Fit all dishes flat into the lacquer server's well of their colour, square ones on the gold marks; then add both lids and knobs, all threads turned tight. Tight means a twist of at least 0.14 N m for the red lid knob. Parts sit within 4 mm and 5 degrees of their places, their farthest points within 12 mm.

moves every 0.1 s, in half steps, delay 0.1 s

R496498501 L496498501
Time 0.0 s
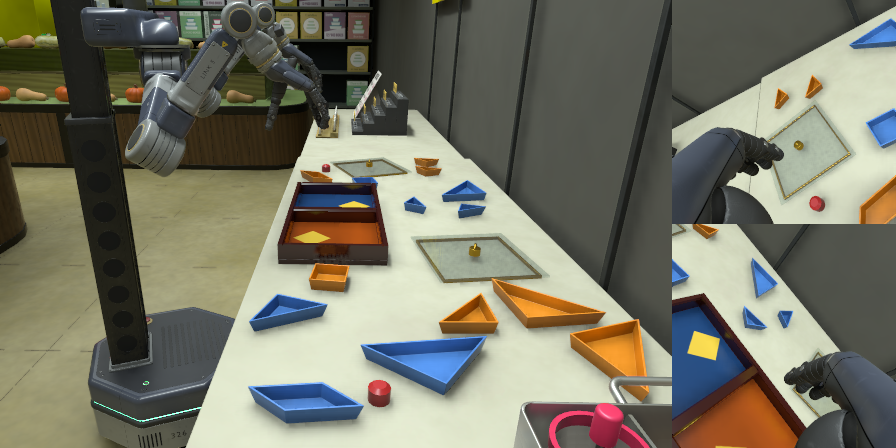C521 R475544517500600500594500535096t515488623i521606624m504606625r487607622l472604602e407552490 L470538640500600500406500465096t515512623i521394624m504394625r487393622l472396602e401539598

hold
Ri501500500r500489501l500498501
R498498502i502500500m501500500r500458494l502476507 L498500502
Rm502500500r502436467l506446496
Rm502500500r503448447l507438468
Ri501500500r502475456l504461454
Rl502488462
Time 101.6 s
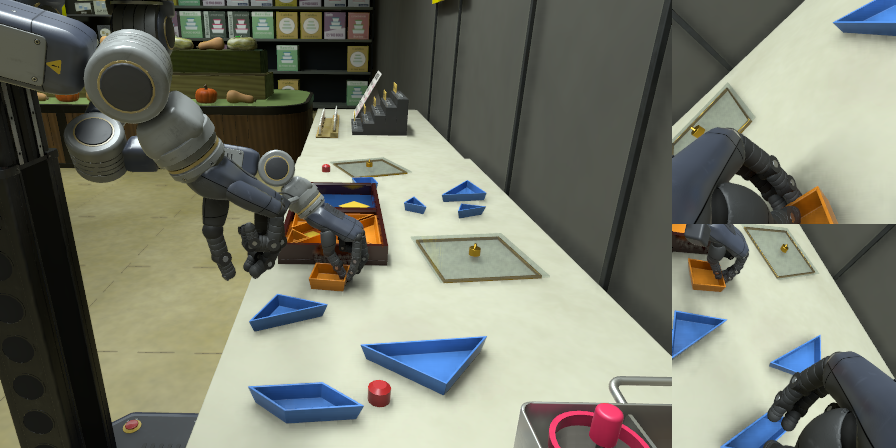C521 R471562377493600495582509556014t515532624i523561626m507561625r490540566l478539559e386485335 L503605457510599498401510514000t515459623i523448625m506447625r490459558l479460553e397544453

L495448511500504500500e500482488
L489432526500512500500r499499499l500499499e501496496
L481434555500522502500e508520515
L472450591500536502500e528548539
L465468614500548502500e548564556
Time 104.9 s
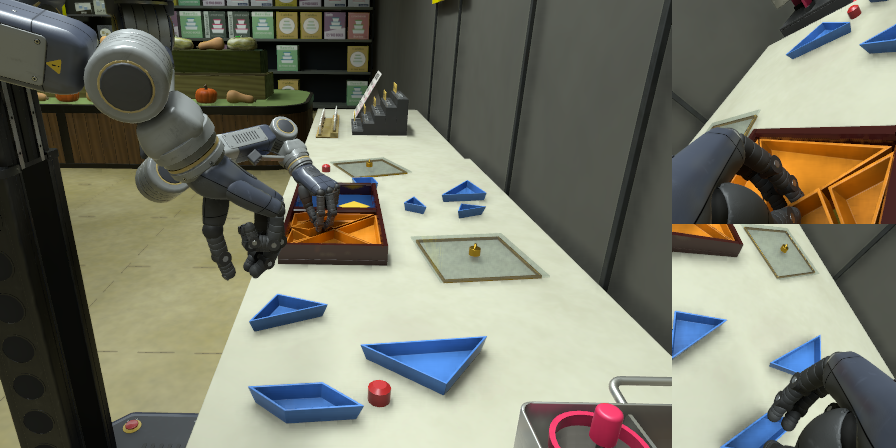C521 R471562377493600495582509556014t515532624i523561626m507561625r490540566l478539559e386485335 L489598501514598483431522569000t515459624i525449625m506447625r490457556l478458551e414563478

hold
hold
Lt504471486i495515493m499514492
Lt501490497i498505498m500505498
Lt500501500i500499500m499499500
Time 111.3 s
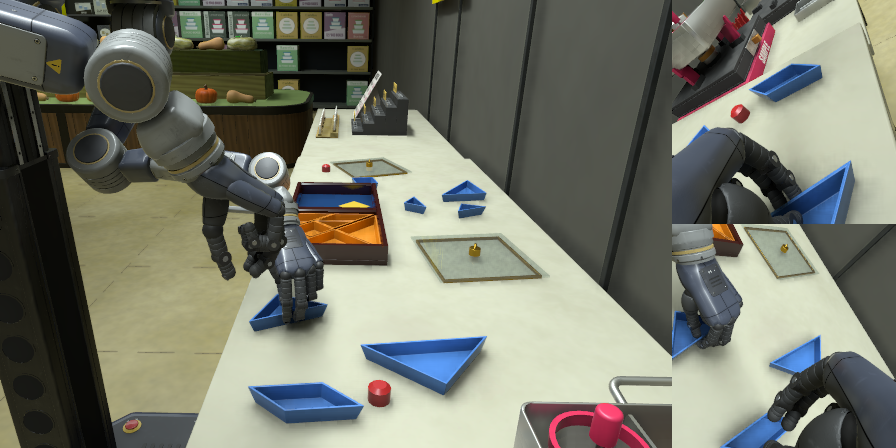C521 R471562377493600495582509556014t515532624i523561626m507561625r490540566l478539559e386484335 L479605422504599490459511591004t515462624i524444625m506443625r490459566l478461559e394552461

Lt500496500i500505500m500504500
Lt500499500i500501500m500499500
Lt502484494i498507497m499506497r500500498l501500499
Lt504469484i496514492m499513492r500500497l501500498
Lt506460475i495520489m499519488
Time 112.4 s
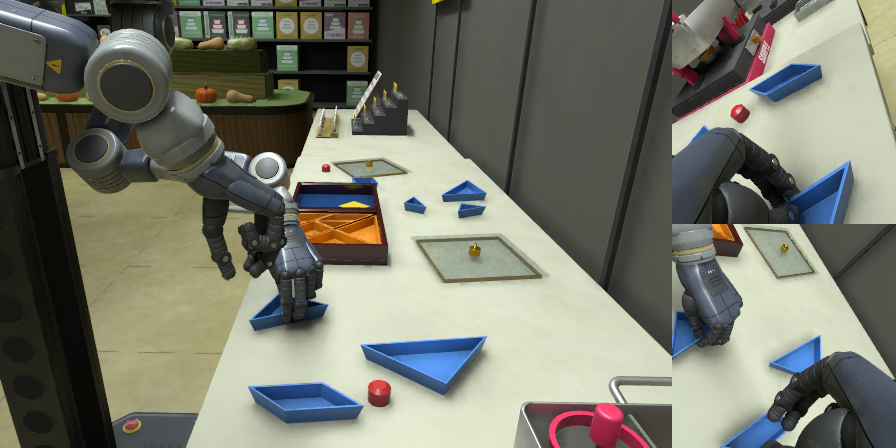C521 R471562377493600495582509556014t515532624i523561626m507561625r490540566l478539559e386484335 L479605422504599490459511591000t515457623i523446625m506446624r490460560l479460554e394552461

hold
Lr500499497l500499498
hold
L498488502
L498472502r500499499l500499499
L492458501500508500500
L484452504500520500500
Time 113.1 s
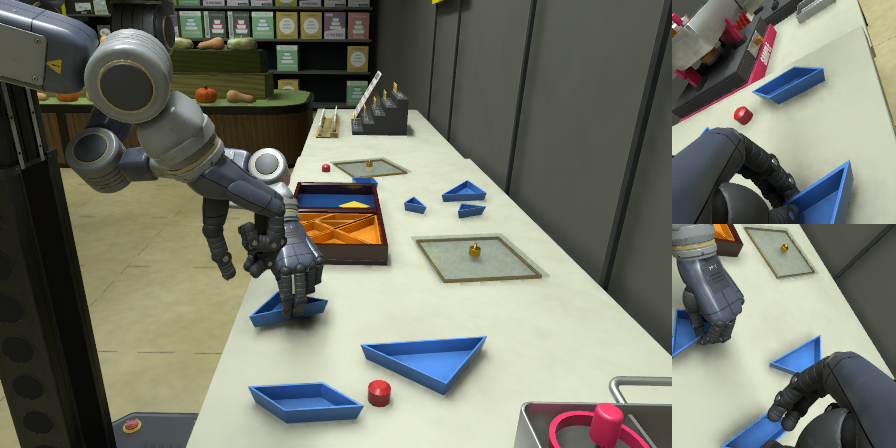C521 R471562377493600495582509556014t515532624i523561626m507561625r490540566l478539559e386484335 L479602423504599490459511591000t515457623i522446625m506446624r490458557l478459551e394552460

L479456507502534500500e519494491
L471466508502546500500e527496494
L465474509500554500500e532502500
L463478511500556500500e533502502
L463480509500556502500
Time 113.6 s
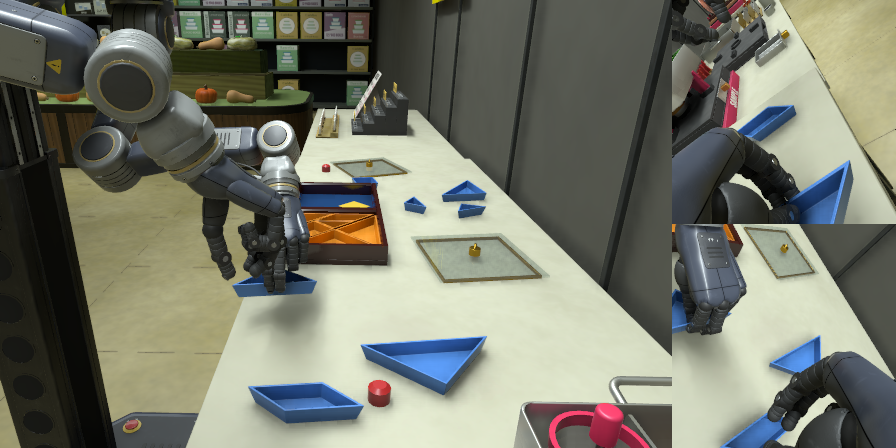C521 R471562377493600495582509556014t515532624i523561626m507561625r490540566l478539559e386485335 L473592424501600490493510599000t515457623i522446625m506446624r490458556l478459551e399551459

L461482510500556502500
L461482510500556500500
L463482509500556500500
L469484508502546500500e522492495
L478490505502530502500
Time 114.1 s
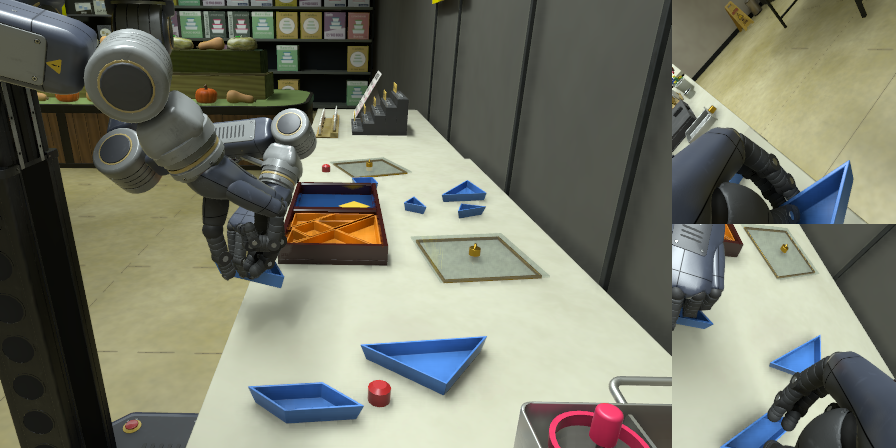C521 R471562377493600495582509556014t515532624i523561626m507561625r490540566l478539559e386485335 L462587426496600491546509588000t515457623i522446625m506446624r490458556l478459551e407552460

L486492502500520502500e509486489
L497492505500516498500e501458462
L493492505500516498500e494406426
L480494503500518502500e493414438
L478494501500520502500e498452470
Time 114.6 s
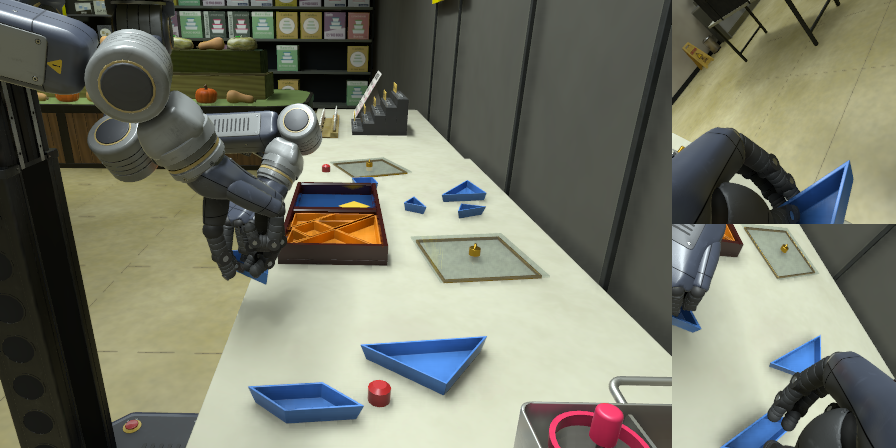C521 R471562377493600495582509556014t515532624i523561626m507561625r490540566l478539559e386485335 L459585427495600493564509576000t515457623i522446625m506446624r490458556l478459551e407541451

L488494504502514500500t505465479i496521490r499499499e500480488
Le501492496
hold
L498500502
hold
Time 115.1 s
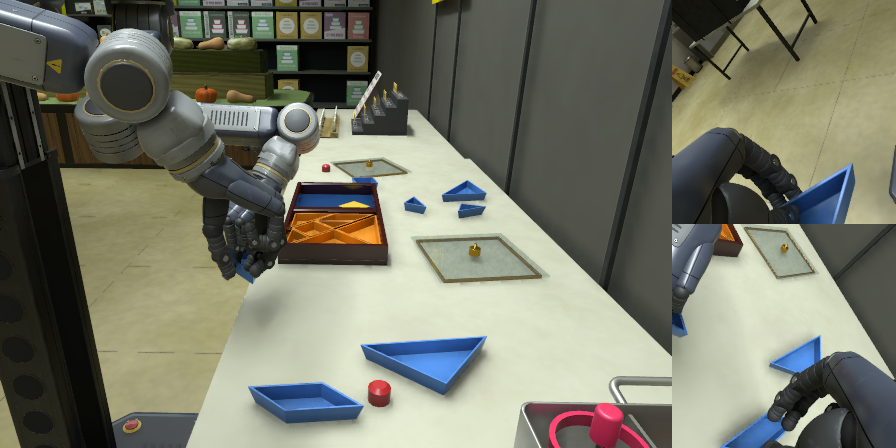C521 R471562377493600495582509556014t515532624i523561626m507561625r490540566l478539559e386484335 L456584427494600494572509569000t515458623i524447625m506446624r490457556l478459551e407534447

hold
B500501500
B502505500
B504511500
B506518500
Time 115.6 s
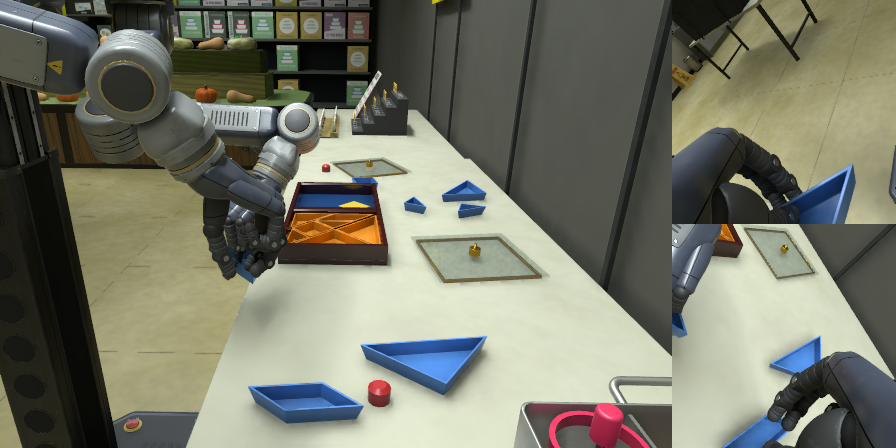C521 R471562378493600495582509556014t515532624i523561626m507561625r490540566l478539559e386485336 L457584428494600494571508569000t515458623i524447625m506446624r490457556l478459551e407534448

B508524500
B511530500
B513536500
B514541499
B515546499
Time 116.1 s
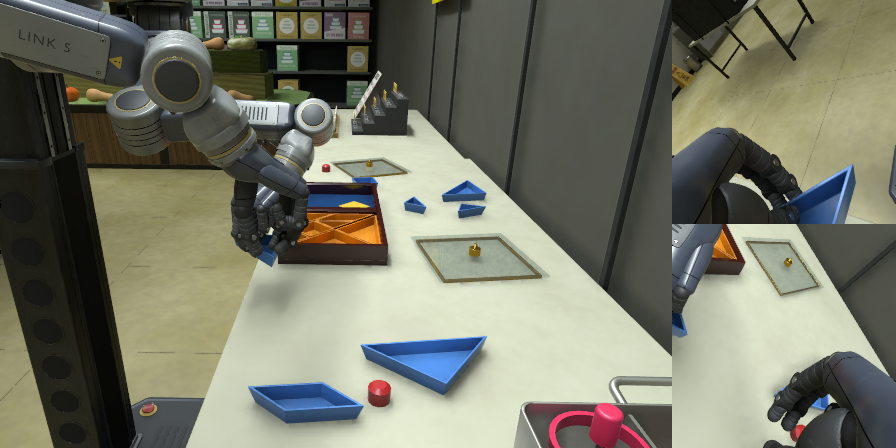C521 R477562395493600495582509556014t515532624i523561626m507561625r490540566l478539559e392484350 L463584445494600494571509569000t515458623i524447625m506446624r490457556l478459551e413534462

B517550500
B519554500
B520558500
B521561500
B522563499
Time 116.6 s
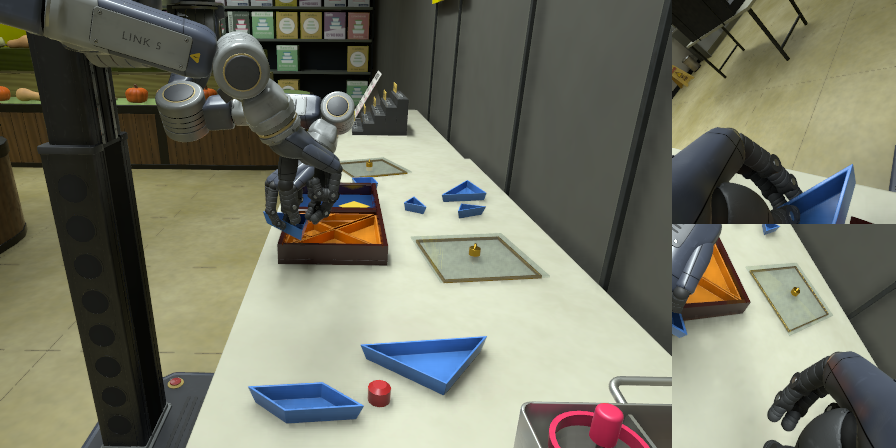C521 R487562424493600495582509556014t515532624i523561626m507561625r490540566l478539559e402484379 L473584475494600494572509569000t515458623i524447625m506446624r490457556l478459551e423534491

B523564499
B523566500
B523566500
B523566499
B523565499
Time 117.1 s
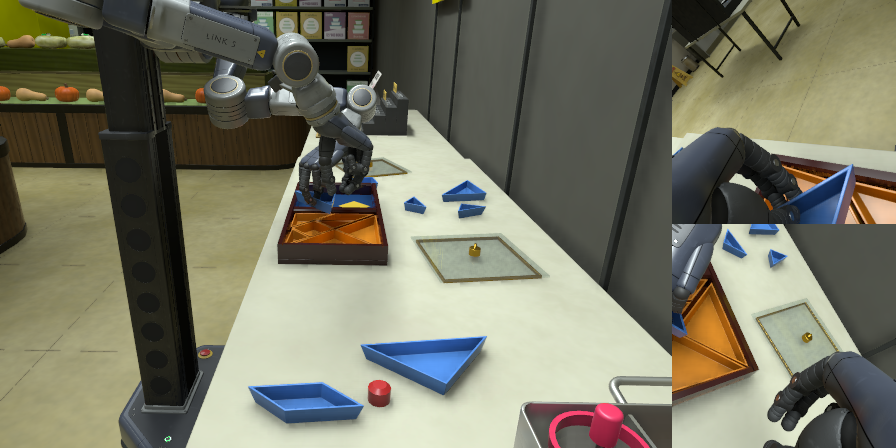C521 R501562461493600495582509556014t515532624i523561626m507561625r490540566l478539559e415484415 L487584511494600494572509569000t515458623i524447625m506446624r490457556l478459551e436534527

B522564500
B521562500
B521560500
B520556500
B518552499
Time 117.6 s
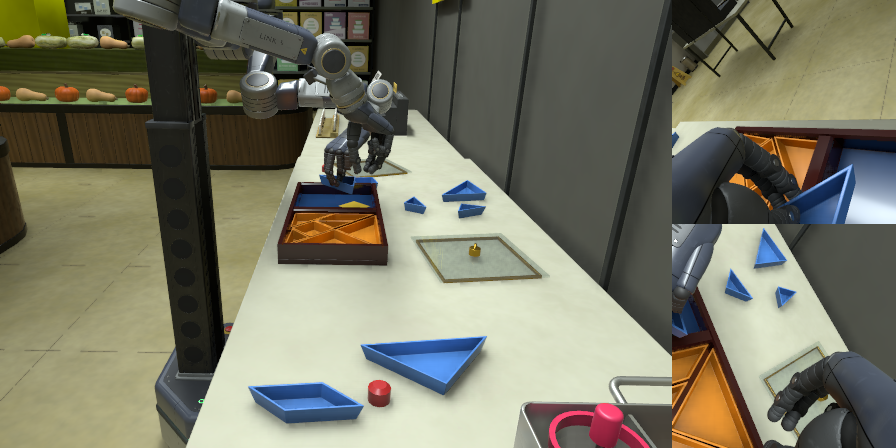C521 R513562495493600495583509556014t515532624i523561626m507561625r490540566l478539559e427485450 L499584546494600494572509569000t515458623i524447625m506446624r490457556l478459551e449534563

B516548499
B515544500
Lt506465479m498520487 B514538500
B512533500
B509527500
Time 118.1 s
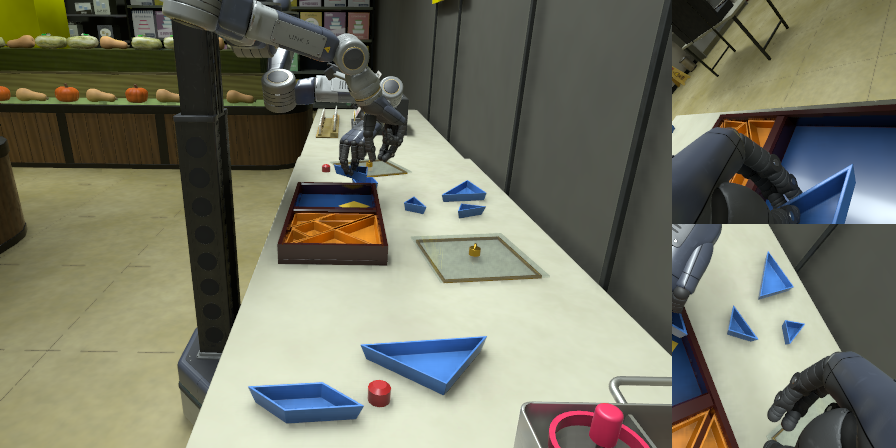C521 R522561520493600495583509556014t515532624i523561626m507561625r490540566l478539559e436485476 L508584570494600494572509569000t515458623i524447625m506446624r490457556l478459551e458534588

B507521500
B505514500
B503508500
hold
hold
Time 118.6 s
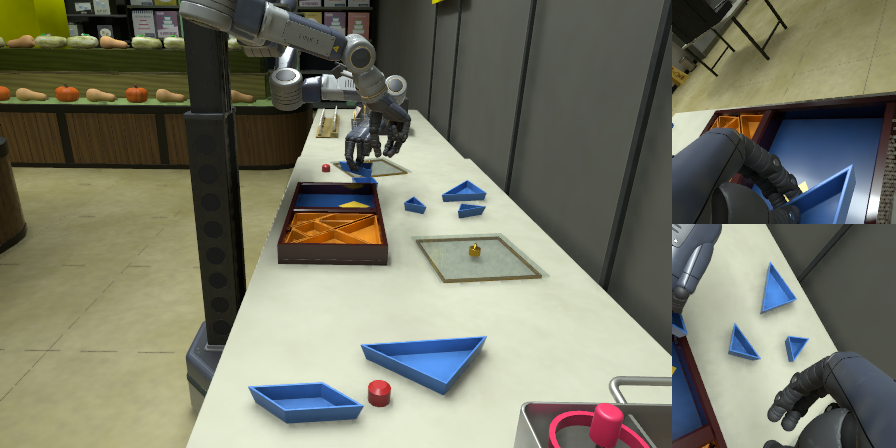C521 R525562529493600495583509556014t515532624i523561626m507561625r490540566l478539559e440485487 L511584579493600494572509569000t515458623i524447625m507446624r490457556l478459551e462534599

hold
hold
hold
hold
hold
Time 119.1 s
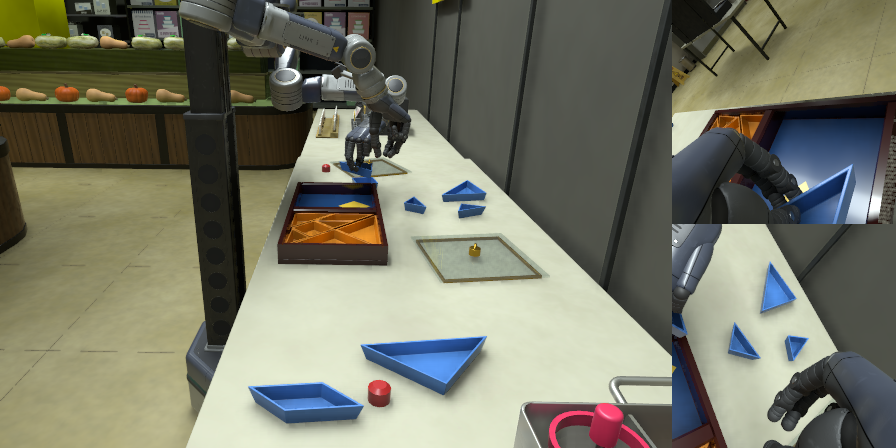C521 R525562528493600495583509556014t515532624i523561626m507561625r490540566l478539559e440484487 L511584579494600494572509569000t515458623i524447625m507446624r490457556l478459551e462534599

hold
L497508492
L494518489
L495524493
L498528498
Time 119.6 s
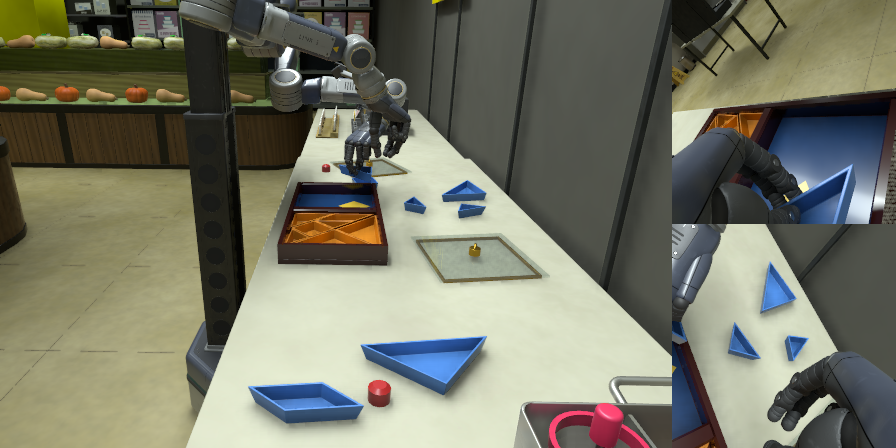C521 R525562528493600495583509556014t515532624i523561626m507561625r490540566l478539559e440485487 L511587577493600494572509569000t515458623i524447625m507446624r490457556l478459551e462535599

L498518502
L498504502498498498500
hold
L498498502500500500500
hold
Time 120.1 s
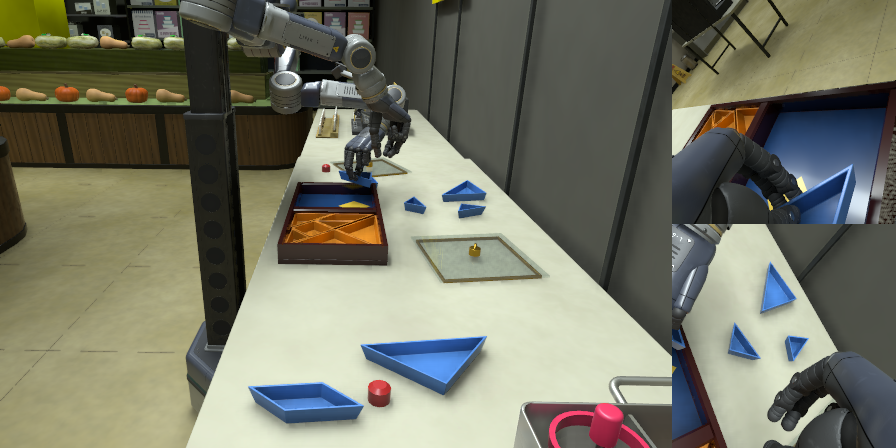C521 R525562528493600495583509556014t515532624i523561626m507561625r490540566l478539559e440485487 L511590577494600494571509570000t515458623i524447625m507446624r490457556l478459551e462536600

L498500502
L498514500504496497500
L496526501507492495500
L496532503505492495500t507465480i494521489
L498532502503494495500e492506503
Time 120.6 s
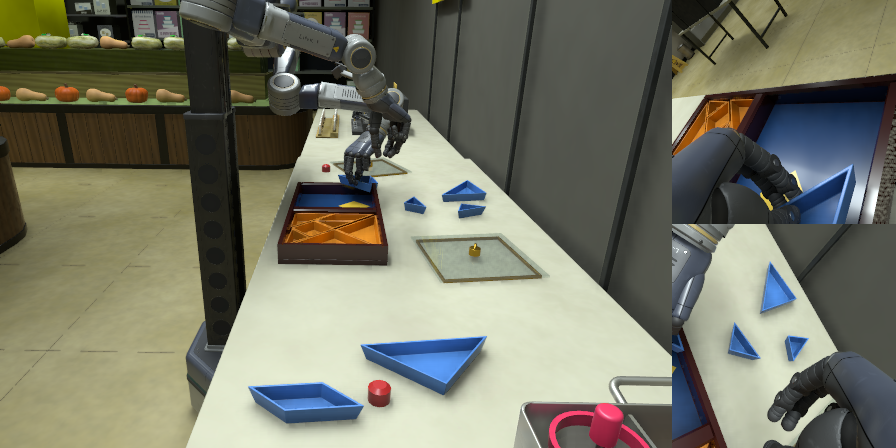C521 R525562528493600495583509556014t515532624i523561626m507561625r490540566l478539559e440485487 L511594577496600497569505572000t515458623i524447625m507446624r490457556l478459551e460538601

L498530502
L498524502
L498518502
L498512502
L498508502
